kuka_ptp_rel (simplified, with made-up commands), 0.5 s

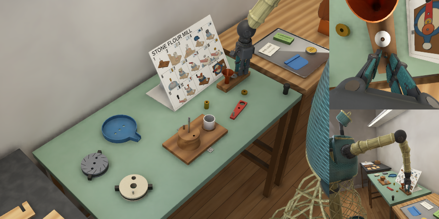R joints 115 44 11 100 110 30 -23, 659 -476 48, -1 0 -100, 80 -60 -1, 24. Torso joints 833. Base. Camera 14 1030 1299, 44 -58 -69, -82 -58 -3

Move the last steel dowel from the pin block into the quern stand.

PTP_REL {A1 -0.20, A2 0.02, A3 0.15, A4 -0.17, A5 0.08, A6 0.09, A7 -0.14}
GRIP(0.0)
